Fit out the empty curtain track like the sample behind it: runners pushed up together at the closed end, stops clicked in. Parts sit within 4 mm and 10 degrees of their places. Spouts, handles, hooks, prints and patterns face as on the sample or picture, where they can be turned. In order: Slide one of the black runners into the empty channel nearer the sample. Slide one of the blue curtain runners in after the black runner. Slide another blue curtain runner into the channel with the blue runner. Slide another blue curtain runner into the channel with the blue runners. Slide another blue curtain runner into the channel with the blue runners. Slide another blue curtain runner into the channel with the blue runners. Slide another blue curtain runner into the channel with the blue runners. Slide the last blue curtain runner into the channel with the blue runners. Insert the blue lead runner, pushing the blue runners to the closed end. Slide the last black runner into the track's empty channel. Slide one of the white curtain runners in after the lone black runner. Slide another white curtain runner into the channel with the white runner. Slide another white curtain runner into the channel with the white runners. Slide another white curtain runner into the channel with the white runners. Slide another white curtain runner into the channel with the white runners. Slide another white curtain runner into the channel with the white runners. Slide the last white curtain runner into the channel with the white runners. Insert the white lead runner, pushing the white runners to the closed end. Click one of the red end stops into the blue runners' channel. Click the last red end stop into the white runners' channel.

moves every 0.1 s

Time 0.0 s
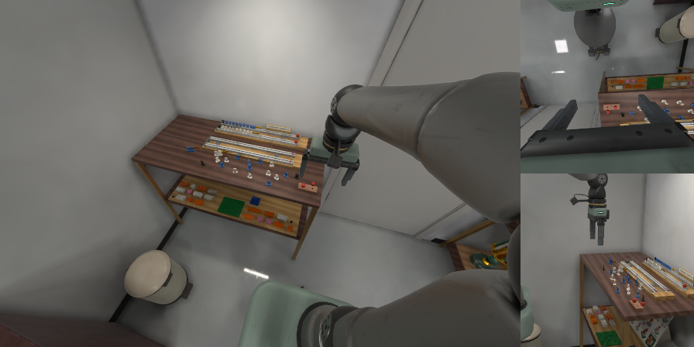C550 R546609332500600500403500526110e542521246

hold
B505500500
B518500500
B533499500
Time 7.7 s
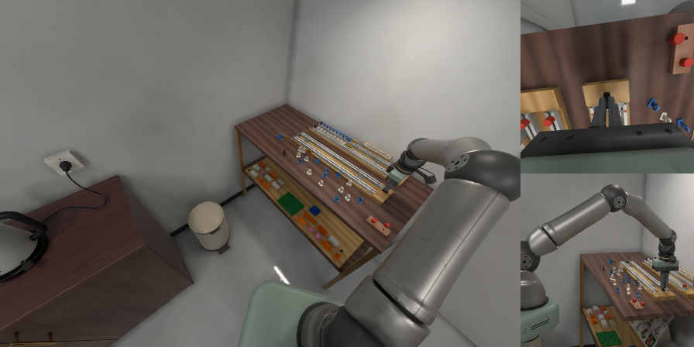C550 R642669370500600500421499439004e602569300

R514509513501498499500
R505507506
R501503501500499500500
R500500500
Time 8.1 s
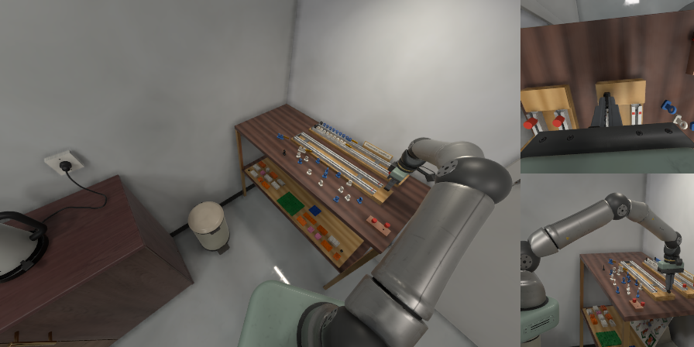C550 R645672373500600500422500437004e604574303

R500500500500500500500
hold
R498503503
R496505506
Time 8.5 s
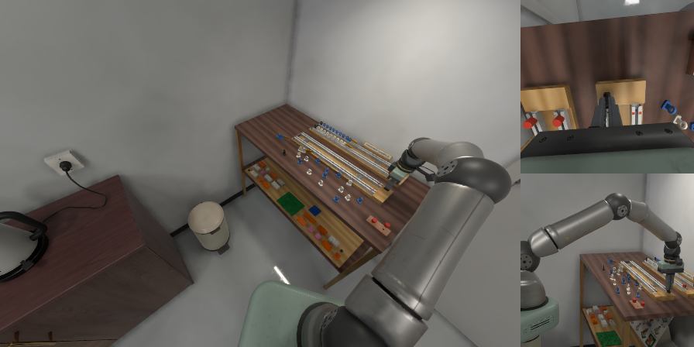C550 R645672374500600500422500437004e604575303

R494505509
R492501512
R488501515
R488500515
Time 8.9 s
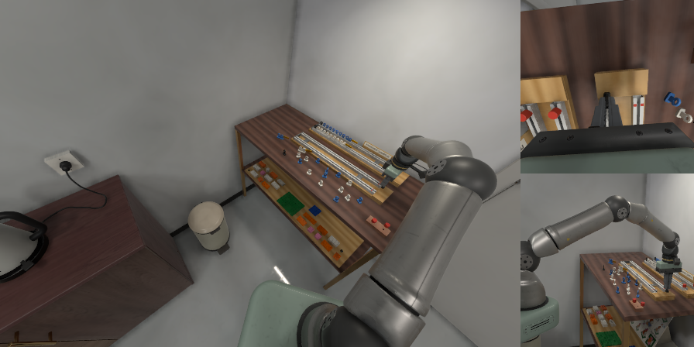C550 R641673379500600500422500437004e602577306

R492500510
R497500504500500500518
hold
hold
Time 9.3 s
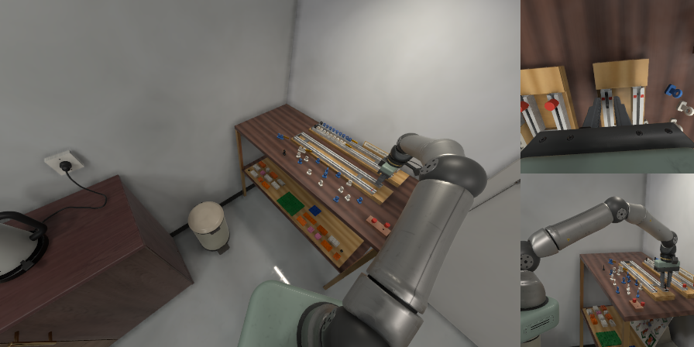C550 R639673381500600500422500437022e601578308

R500500500
hold
hold
R500488500500502500500
R498477499500504500500
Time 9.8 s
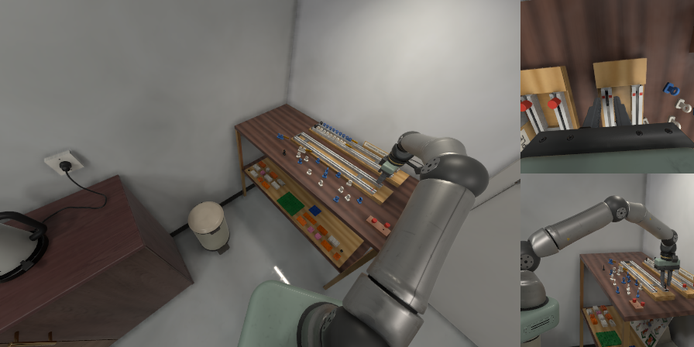C550 R639670381500600500421500439022e600577308

R490471492500509500500
R481474485500514500500
R469490477500515500500e486464483
R461509471500514500500
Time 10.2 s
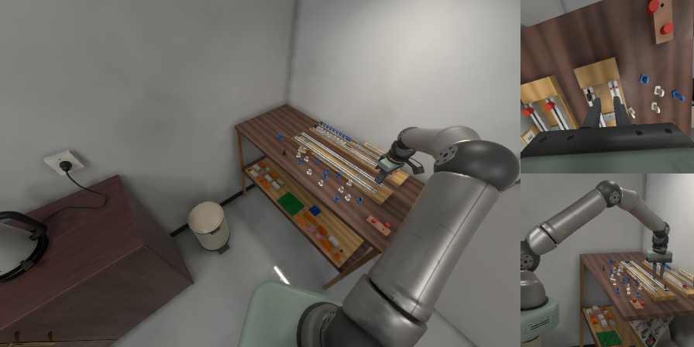C550 R629663373500600500410501456022e595563302

R458517468500513500500
R459517470500513501500
R469516477499511501500
R481515485499508500500
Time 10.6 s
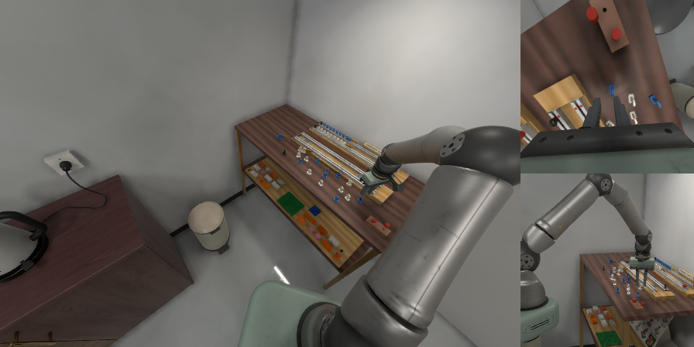C550 R614670362500600500404500472022e588553298

R491509493
hold
R500500500
hold
R500502500500501500500
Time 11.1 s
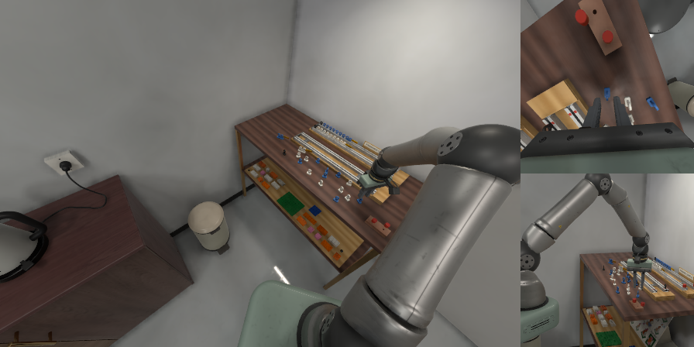C550 R612672360501600500403500474022e587552298

R500513500500504500500
R499524500500506501500
R500519500500504501500
R501508500
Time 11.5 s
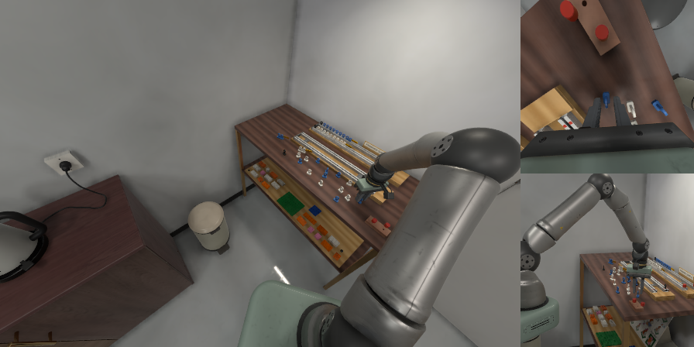C550 R612679360500600500402499480022e588556301

hold
hold
R500500500500500500478
hold
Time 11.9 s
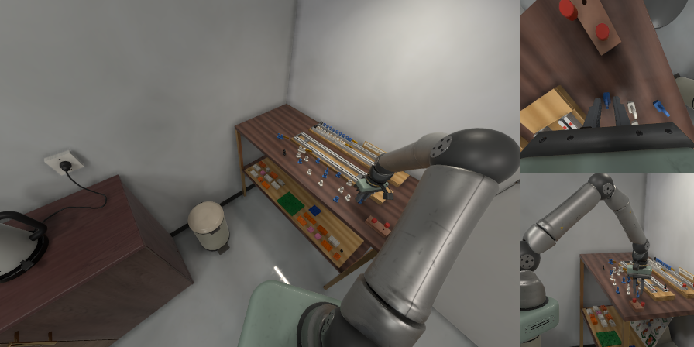C550 R612679360500600500402500480007e588557301

hold
hold
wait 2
R500492500500499500500
R501483500500497500500
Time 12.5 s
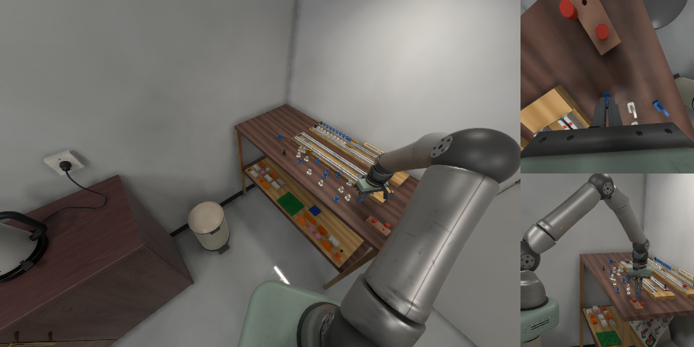C550 R612678360500600500402500480004e588556301

R507474502500492500500
R516473506500487500500
R529482511500485500500
R540493515500485500500
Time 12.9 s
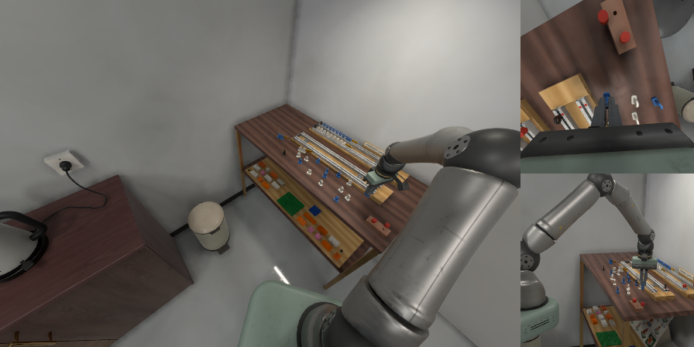C550 R619668363500600500407500463004e591554297

R545499517500486500500
R544500517501486500500
R542503516500486499500
R538506514500487499500
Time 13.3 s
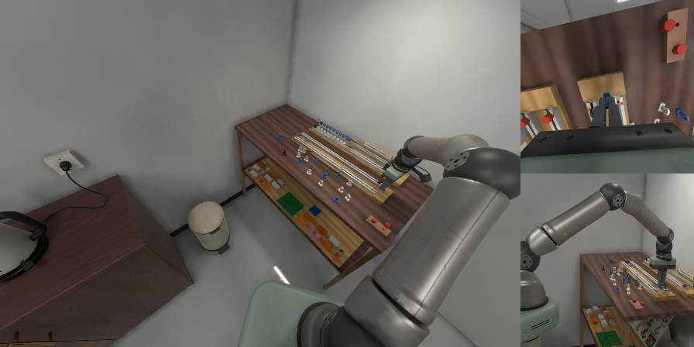C550 R639668371500600500417499444004e601567300

R524511510501492500500
R512514504501497500500
R504509501
hold
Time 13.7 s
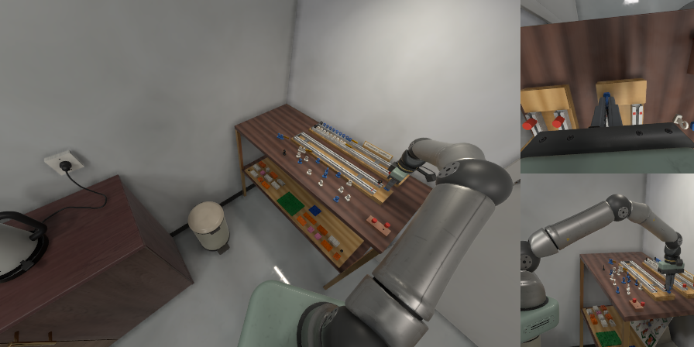C550 R645672373500600500422500438004e605575302

hold
hold
R498503502
R496504505
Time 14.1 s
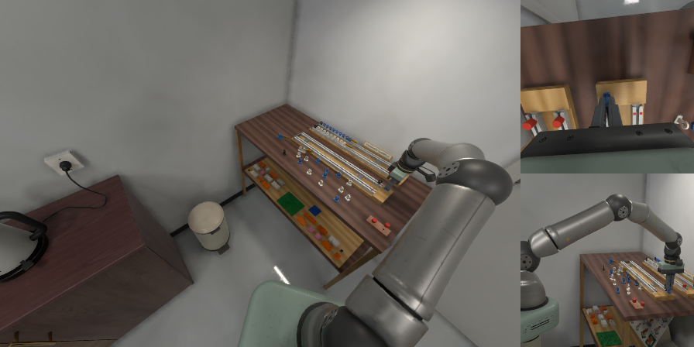C550 R645673374500600500422500438004e605575303

R493503509
R491501512
R488501515
R488500515
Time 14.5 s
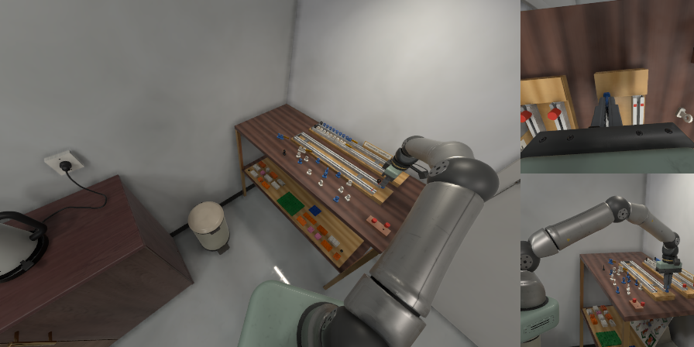C550 R641673378500600500422500438004e603577306

R492500510500500500500
R497500504500500500518
hold
hold
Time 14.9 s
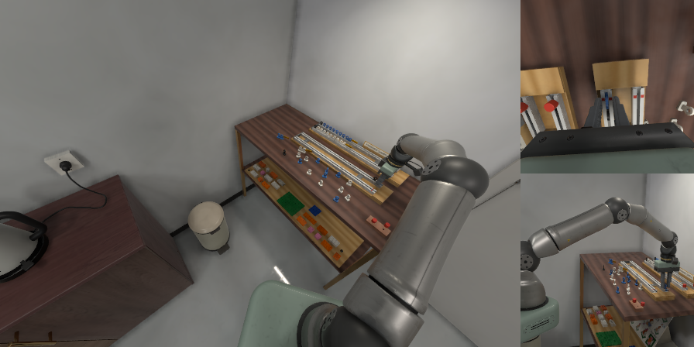C550 R639673381500600500422500438022e601578307

hold
R500500500
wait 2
R500488500
R500474500
R499460500500501500500
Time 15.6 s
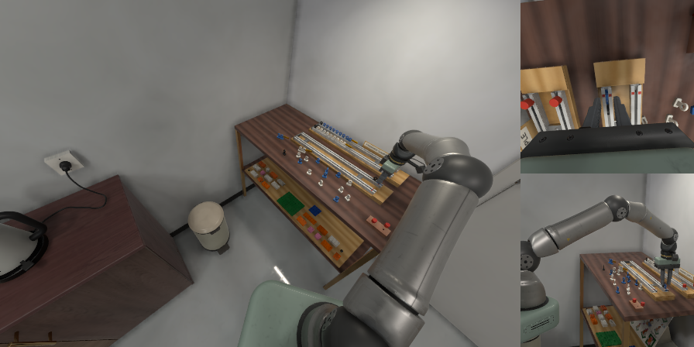C550 R639668381500600500422500438022e601575306

R496454502500502500500
R479466509500502500500
R461485516500502500490
R451500520499502500500
